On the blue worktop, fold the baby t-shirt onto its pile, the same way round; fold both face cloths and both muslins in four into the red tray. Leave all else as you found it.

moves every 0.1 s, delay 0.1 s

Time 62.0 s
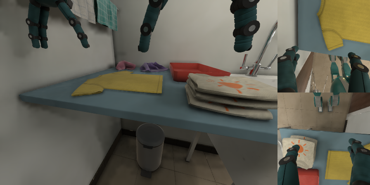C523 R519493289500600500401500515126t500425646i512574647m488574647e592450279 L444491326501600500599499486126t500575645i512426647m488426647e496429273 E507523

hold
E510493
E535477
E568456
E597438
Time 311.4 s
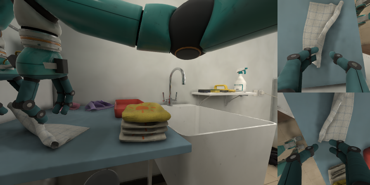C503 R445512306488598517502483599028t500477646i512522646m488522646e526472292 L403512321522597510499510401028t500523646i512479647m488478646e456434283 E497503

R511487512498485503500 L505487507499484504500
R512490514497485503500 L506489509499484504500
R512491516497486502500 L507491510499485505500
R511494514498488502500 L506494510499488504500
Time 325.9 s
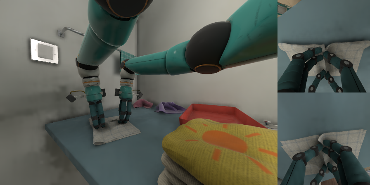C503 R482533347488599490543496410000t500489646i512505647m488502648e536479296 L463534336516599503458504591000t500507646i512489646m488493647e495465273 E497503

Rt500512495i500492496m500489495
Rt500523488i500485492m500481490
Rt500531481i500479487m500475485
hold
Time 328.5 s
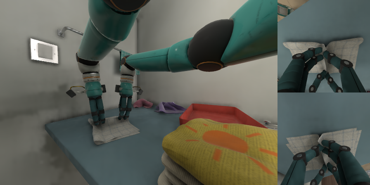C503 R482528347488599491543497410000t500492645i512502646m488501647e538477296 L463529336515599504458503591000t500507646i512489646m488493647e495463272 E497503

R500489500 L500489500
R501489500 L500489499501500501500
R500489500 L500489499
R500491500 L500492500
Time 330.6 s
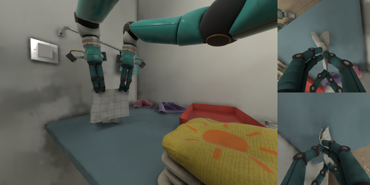C503 R483497349482598507533512406000t500492645i512502646m488501647e546463297 L463499339510598517466487593000t500507646i512489646m488493647e497450267 E497503

R508483510505509502500 L504483517506507501500
R508486510506509502500 L504485516506507501500
R508489508506509501500 L504488515505508502500
R507491507505509501500 L504491514505509501500
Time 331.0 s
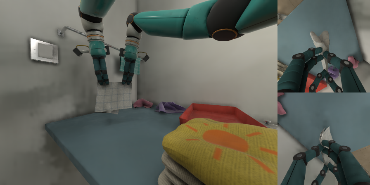C503 R486490353481597517520521404000t500492645i512502646m488501647e550460297 L465491346510597524477479595000t500507646i512489646m488493647e495448268 E497503

R507492506504510501500 L504493513504509500500
R507493506504510501500 L504494513504509501500
R507495505504509500500 L504496512504509501500
R507497505503509500500 L504497512504509500500
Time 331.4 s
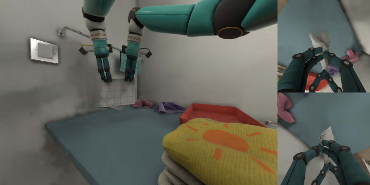C503 R489486356484595527505528404000t500492645i512502646m488501647e554459297 L467488353513595528492472596000t500507646i512489646m488493647e492446270 E497503

R505498504503508500500 L503498509503507500500
R504500503503506500500t500527483 L502500506503505500500
R503501501 L501501504502503500500
R502501500500501500500
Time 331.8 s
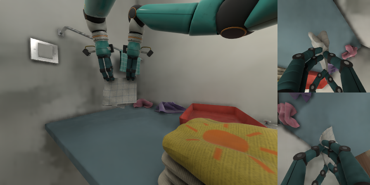C503 R491486357486594532497532405000t500492644i512502646m488501647e555459297 L469487356516594531500469595000t500507646i512489646m488493647e491446271 E497503

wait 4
L499501500
hold
B500500494
B500500482
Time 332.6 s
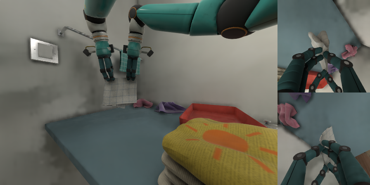C503 R491486357486594532496531405000t500492644i512502646m488501647e555459298 L469487356516594531500468595000t500507646i512489646m488493647e491446271 E497503

B500500468
B500500456
B500500445
B500500436
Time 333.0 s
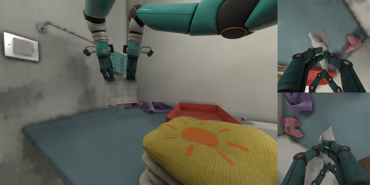C503 R491486357486594532496531405000t500493644i512502646m488500647e555459297 L469487356516594531500468595000t500507646i512489646m488493647e491446271 E497503

B500500430
B500500426
B500500425
B500500427
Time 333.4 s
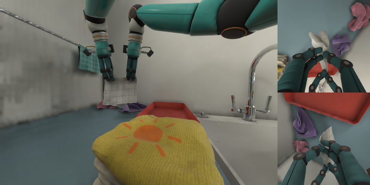C503 R491486357486594532496531405000t500493644i512502646m488500647e555459297 L469487356516594531500469595000t500507646i512489646m488493647e491446271 E497503

B500500431
B500500437
B500500446
B500500458
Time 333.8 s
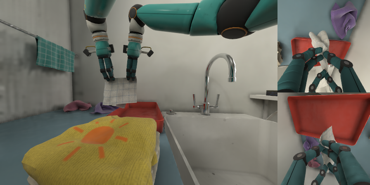C503 R491486357486594532496531405000t500493644i512503646m488500647e555459297 L469487356515594531500469595000t500507646i512489646m488493647e491446271 E497503

B500500470
B500500483
hold
hold
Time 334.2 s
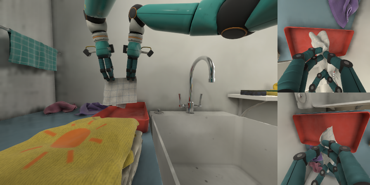C503 R491486357486594532496531405000t500493644i512503646m488500647e555459298 L469487356515594531500468595000t500507646i512489646m488493647e491446271 E497503

hold
hold
hold
R500500500500500500500 L500500500
hold
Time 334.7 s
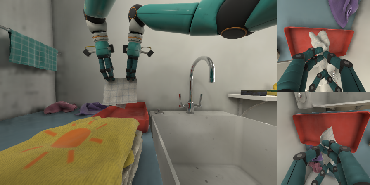C503 R491486357486594532496531405000t500493644i512503646m488500647e555459297 L469487356516594531500468595000t500507646i512489646m488493647e491446271 E497503

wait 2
B500500501
B500500509
B500500524
B500500541
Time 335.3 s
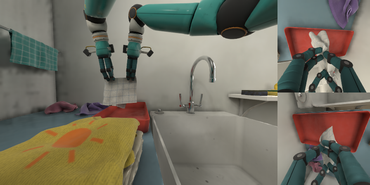C503 R491486357486594532497531405000t500493644i512503646m488500647e555459297 L469487356516594531500469595000t500507646i512489646m488493647e491446271 E497503

B500500554
B500500562
B500500565
B500500561
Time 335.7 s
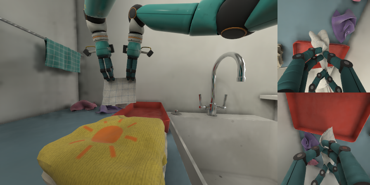C503 R490486357486594531497531405000t500493644i512502646m488500647e553459299 L469487356516594531500469595000t500507646i512489646m488493647e489446271 E497503

B500500553
B500500538
B500500521
hold
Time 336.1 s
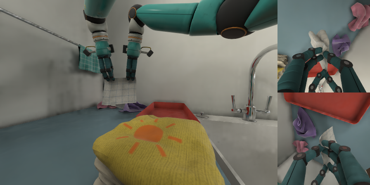C503 R490486357486594531497531405000t500493644i512502646m488501647e555459297 L469487356516594531500469595000t500507646i512489646m488493647e491446271 E497503

hold
hold
hold
hold
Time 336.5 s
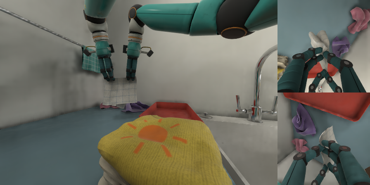C503 R491486357486594532496531405000t500493644i512502646m488501647e555459297 L469487356516594531500469595000t500507646i512489646m488493647e491446271 E497503

L500500500
hold
hold
hold
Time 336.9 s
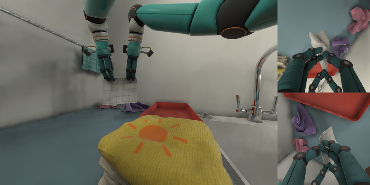C503 R491486357486594532496531405000t500493644i512502646m488501647e555459297 L469487356516594531500469595000t500507646i512489646m488493647e491446271 E497503

hold
R496502504500501500500 L495502504
R491504508501501500500 L490505509501501500500
R485508511502502500500 L484509513501502500500
R483511512502503500500 L481511514502503500500
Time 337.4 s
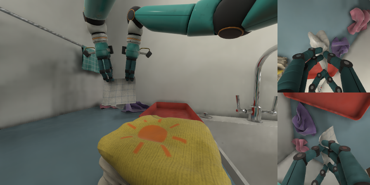C503 R488487360486594533495532405000t500493644i512502646m488501647e550459297 L466489358516594532501468595000t500507646i512489646m488493647e487447274 E497503

R484512511502503500500 L481513513502503500500
R486513509502503500500 L484513511502503500500
R488515507502503500500 L486514509502502500500
R491516505502504500500 L488516507502502500500
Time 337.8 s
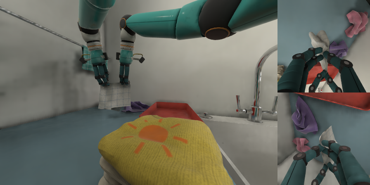C503 R481493364488593535491534407000t500493644i512502646m488501647e542461296 L459494364518593533505466594000t500507646i512489646m488493647e482450279 E497503

R494516503502504500500 L492517505502503500500
R497517501502503500500 L495517502502503500500
R499520498502503500500 L497519499503502500500e505507499
R501521496503502500500 L498521496503501500500e509507496
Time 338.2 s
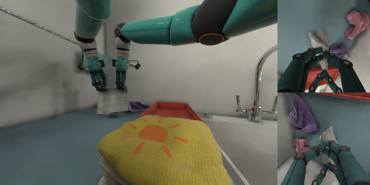C503 R478500365490592538487537408000t500493644i512502646m488501647e541465297 L456501366519592535508463592000t500507646i512489646m488493647e482453280 E497503

R502520492503502500500 L499519493503501500500e510505495
R502517489 L499516490e511506494
R501513484501501500500 L499512485e513505492
R501512480 L499512480e515504490
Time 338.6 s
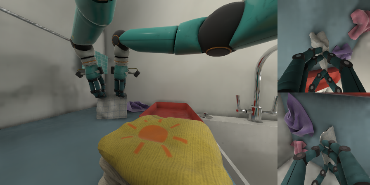C503 R478508361491590542485540410000t500493644i512502646m488501647e546471298 L456509362520590538509459591000t500507646i512489646m488493647e486456278 E497503

R502510479 L499510479
R502513479499500500500 L500511479
R501513481 L499512481
R501513482499500500500 L499513482
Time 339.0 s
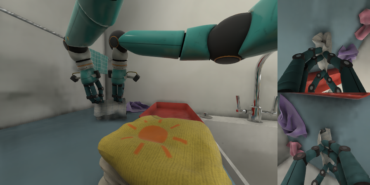C503 R478513353491590542485541410000t500493644i512502646m488501647e551475298 L456514354520590538509459591000t500507646i512489646m488493647e492457274 E497503

R501513482498500500500 L500513482499500500500
R501514482 L500513482
R501515482 L499514482499500501500
R501515482499500500500 L499515483e507503494
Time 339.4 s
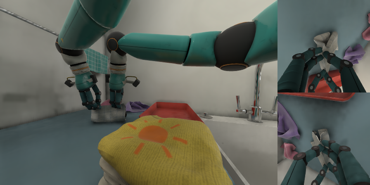C503 R477519345491591541485540409000t500493644i512502646m488501647e554479298 L455520346520591538509460591000t500507646i512489646m488493647e496460271 E497503

R501515483 L500515484499500500500e505497495
R501515484499500500500e506507500 L500515484e503494496
R501517485498500500500 L499516485498500500500e503495496
R501515486 L499514486e502495497
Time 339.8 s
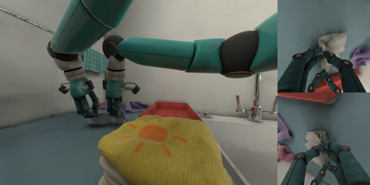C503 R477524339491591540485539409000t500493644i512502646m488501647e555481298 L455526340520591536509461592000t500507646i512489646m488493647e498459269 E497503

R500514488 L499514489e501496498
R501510492499500500500 L500510492499500500500e501499499
R500504496499500501500 L499504496e501499499
hold
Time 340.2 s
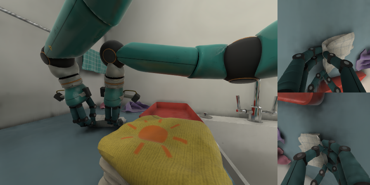C503 R477530334491591539485538409000t500493644i512502646m488501647e556485298 L455531335520591535510462592000t500507646i512489646m488493647e498458268 E497503

hold
hold
hold
R501499500498500500500i500480488m500477486 L500499500498501501500t500470480
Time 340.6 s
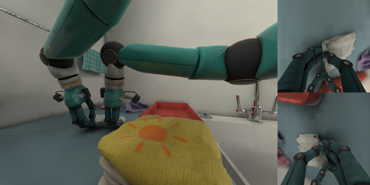C503 R477530334490592539485537408000t500493644i512502646m488500647e557485298 L455532335520592535510463592000t500507646i512489646m488493647e498458268 E497503

R501498499496500500500t500518490i500488493m500486491 L499498499496501501500t500479487i500515493m500517491
R501497499496500500500t500501497i500504498m500504497 L499497499496500501500t500498496i500502499m500501497
R500497498496500500500t500489501i500515501m500517500 L499498499496500501500t500511499i500493500m500489499
R501497498496500501500t500486502i500517501m500518500 L499498499496500500500t500514500i500491501m500487500
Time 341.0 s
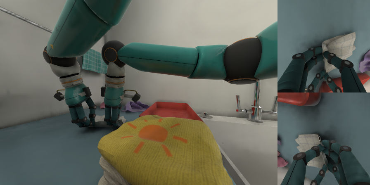C503 R477530333490594533485531406000t500492643i512506645m488506646e556485298 L455531334518594529511468594002t500509645i512489646m488492646e498457269 E497503

R500498499496500501500t500485503i500516502m500517501 L500498498496500500500t500514501i500490501m500486501
R500499499t500493501i500507501m500508500 L500498499497500500500t500507501i500495501m500494501
R499499499499499500500t500498500m500502500 Lt500501500
Rt500501500i500499500 L500500500m500501500
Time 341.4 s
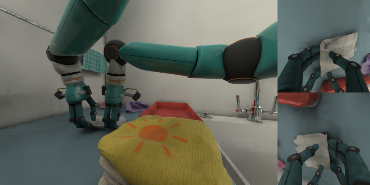C503 R477529332489595529485528405024t500479646i512520647m488520646e556485298 L455530333519595525511472595024t500521646i512480647m488480647e497457269 E497503

Li500501500
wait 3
L501500500
hold
hold
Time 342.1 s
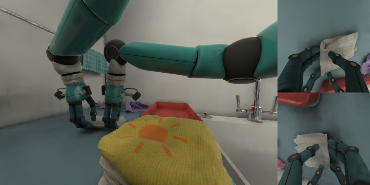C503 R477529332489595529485528405023t500480646i512519647m488519646e556485298 L455531333519595525511472595023t500520645i512481647m488481647e497457269 E497503

hold
R501492501498502499500t500492500i500508500m500508500 L499493502498501501500t500508500i500491500m500492500
R503484501497503498500t500491500i500509500m500509500 L499486504495503502500t500509500m500491500
R505477501496505499500 L498480506493507503500
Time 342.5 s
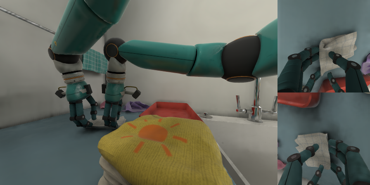C503 R478527333490596528484526405029t500477646i512522647m488522647e556484298 L455528334518596523512474596029t500524646i512478647m488478647e497456269 E497503

R508474502495506500500m500504500 L497478507492510504500
R511472502495507501500 L496477508494513504500
R513475501496508502500 L495479508496516504500
R516476501497508503500 L495481509497518504500e487490507
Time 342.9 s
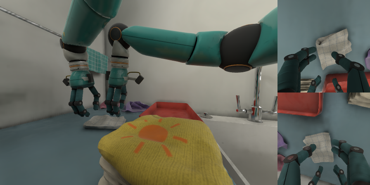C503 R482514333492597522473519406040t500471646i512528647m488528647e557477298 L453518337514598510533486593040t500529646i512472647m488472647e491452273 E497503

R519477501497507504500 L496481509498518504500
R522479500497507504500 L496483510498517504500
R525482500497508504500 L495486510497517504500
R528483500497508504500 L495487511497517504500
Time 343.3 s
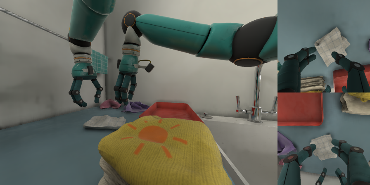C503 R490506333488597519463514408040t500471646i512528647m488528647e563475298 L451512341511599504554491583040t500529646i512472647m488472647e487450276 E497503

R529485500497507503500e528490497 L495489510498517504500
R525489499497506502500e526486496 L496493508498514504500
R518493499498504502500e519491496 L496496506499510503500
R510497500499502501500 L498498504
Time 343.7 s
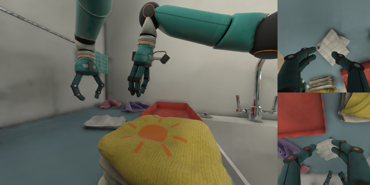C503 R502500332485597517453508412040t500471646i512528647m488528647e576470296 L449507345505600499573498568040t500529645i512472647m488472647e481449280 E497503

L499500501500501500500
L500501500
hold
L501500500500501500500t500497500i500503500m500503500
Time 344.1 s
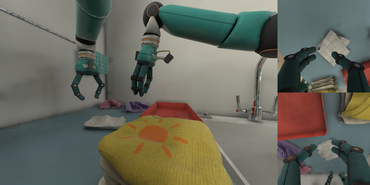C503 R503500332485598516453507412040t500471646i512528647m488528647e577470296 L449508345505600498574498567040t500529645i512472647m488472647e481449280 E497503

L501502500500504500500t500494499i500504499m500505499
L501505501500508500500t500497500i500502500m500503500
L502510502501513500500t500493499i500505499m500506499
L502513502501517500500t500501500i500500501m500499500e502503499
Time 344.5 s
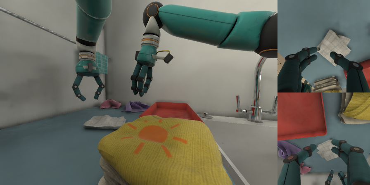C503 R503500332485598516453508412040t500471646i512528647m488528647e577470296 L450510345505600499582497558032t500525645i512475646m488476647e481451280 E497503

L502516502501518500500m500499500e501503500
L501517502502518500500i500498500e502505500
L501519501502518500500e503507500
L501521501501519501500e502508501
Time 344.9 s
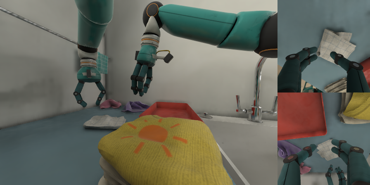C503 R503500332485598516453508412040t500471646i512528647m488528647e577470296 L450516346504600500593496537034t500526645i512475647m488475646e481452280 E497503

L501522501501519501500
L501522501501517500500
L500524500501511500500
L500526500
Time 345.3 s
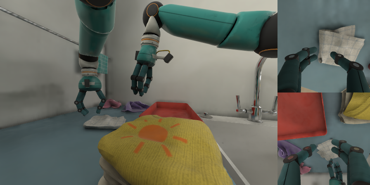C503 R503500332485598516453508412040t500471646i512528647m488528647e577470296 L450526346504600500599496511034t500526645i512475646m488475646e482456281 E497503

L500522500500501500500
L500517500
L500509500
hold
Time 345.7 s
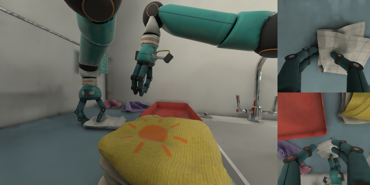C503 R503500332485598516453508412040t500471646i512528647m488528647e577470296 L450534346504600500600496509034t500526645i512475646m488475646e482461282 E497503

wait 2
L500502500
hold
L501503500
Li500500501
Lt500500501m500499501
hold
Lt500497501i500503501m500503501
L501503500t500495500i500505500m500504500
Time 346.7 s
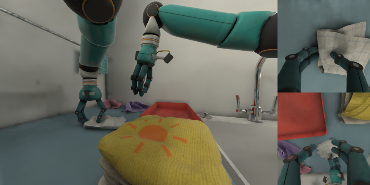C503 R503500332485598516453508412040t500471646i512528647m488528647e577470296 L450534347503600500600497509034t500526646i512475647m488475646e482461282 E497503

L503503500t500494500m500505500
L504503500t500494500i500506500m500506500
L504503500t500494500i500505500m500505500
L503503500t500494500i500505500m500505500
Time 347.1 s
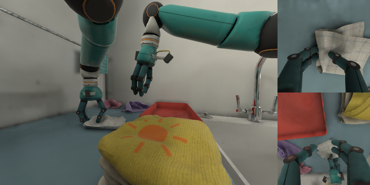C503 R503500332485598516453507412040t500471646i512528647m488528647e577470296 L451534347504600500600496509022t500519646i512480647m488480647e483461281 E497503

L503503500t500494500i500506500m500505500
L503503500t500494500i500506500m500505500
L503503500500500500500t500494500i500506500m500505500e500498500
L502503500t500494500i500506500m500506500
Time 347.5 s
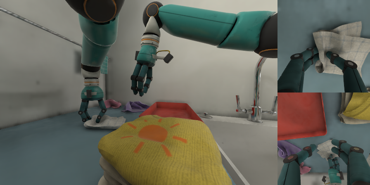C503 R503500332485598516453508412040t500471646i512528647m488528647e577470296 L453534347504600500600496509012t500514646i512485647m488484647e483461281 E497503

L502503500t500494500i500506500m500506500
L502503500t500494500i500507500m500506500
L502504500t500500499i500507499m500506499
Lt500501499i500508499m500507499
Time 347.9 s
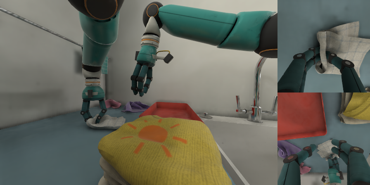C503 R503500332485598516453508412040t500471646i512528647m488528647e577470296 L454534347504600501600496509004t500510646i512489648m488489648e483461281 E497503

L501504500i500509498m500507499
Li500508499m500507500
Li500508499m500507499
Lt500494497i500506497m500506497
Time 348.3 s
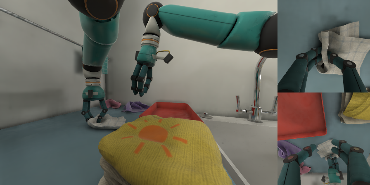C503 R503500332485598516453508412040t500471646i512528647m488528647e577470296 L454534347504600501600496509002t500514646i512494648m488494648e483461281 E497503

Lt500481492i500514493m500514493
Lt500471484i500522487m500521488
Lt500470482i500524486m500523487
hold
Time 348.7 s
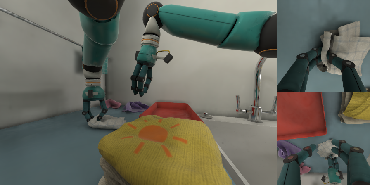C503 R503500332485598516453508412040t500471646i512528647m488528647e577470296 L454534347504600501600496509000t500509645i512496647m488496646e483461281 E497503

Lt500473483
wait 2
L501500500
L501497500
L502493500
L502489500
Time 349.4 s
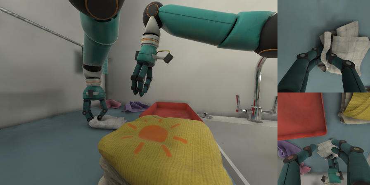C503 R503500332485598516453507412040t500471646i512528647m488528647e577470296 L455533347504600500600496509000t500508644i512496646m488497646e484460280 E497503

L502488500
L501488501
L502489501
L502489500
